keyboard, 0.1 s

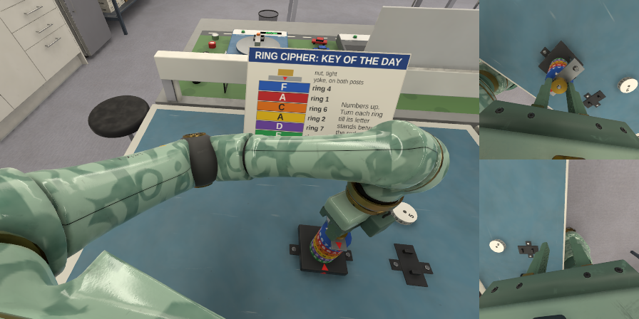R 499 370 -3, 1 100 -1, 13 -1 -99, 41. L 189 418 172, 0 100 -1, 91 1 42, 29. Base. Head 25 51. Camera 558, 0 77 63, 100 0 0

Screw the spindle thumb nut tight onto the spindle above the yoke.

L> z13
